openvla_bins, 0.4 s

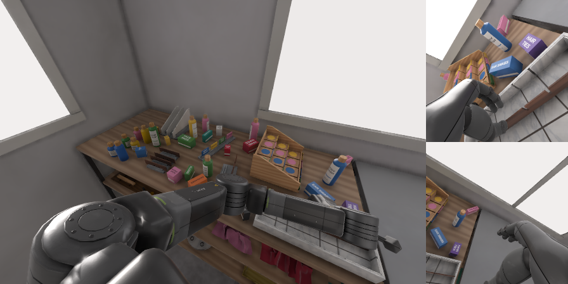R 506 15 295, 1 80 60, 67 -45 59, 96, tips 15 -12 123, 21 106 124, 4 106 125, -13 107 122, -28 104 102. L 364 270 574, -15 67 73, -44 61 -66, 22, tips 15 -28 125, 23 -66 126, 6 -65 125, -10 -41 63, -22 -40 56. Base. Head 42 36. Camera 642, -1 -80 -60

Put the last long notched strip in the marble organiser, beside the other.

127 128 128 128 128 128 255 128 128 128 128 128 128 128 128 128 128 128 128 128 128 128 88 104 147 124 175 154 57 128 128 128 128 129 128 128 128 128 128 128 129 128 128 130 128 128 128 128 128
